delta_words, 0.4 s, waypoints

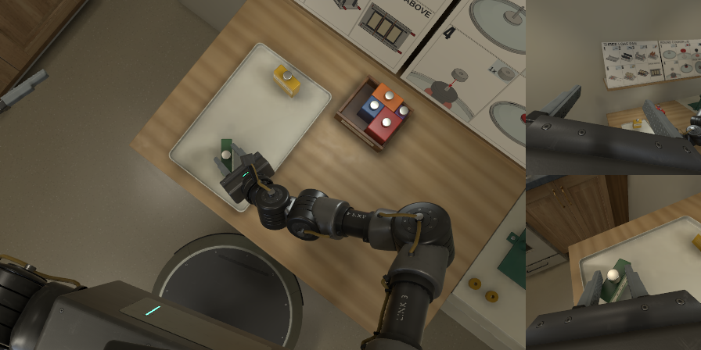R -84 1209 199, -52 59 62, 77 0 64, 40. L -368 739 290, 78 7 62, 58 26 -77, 110. Camera 2123, 0 99 13, 100 0 0

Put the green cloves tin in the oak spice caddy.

R right 0 tipaway 0 close 40 L right 0
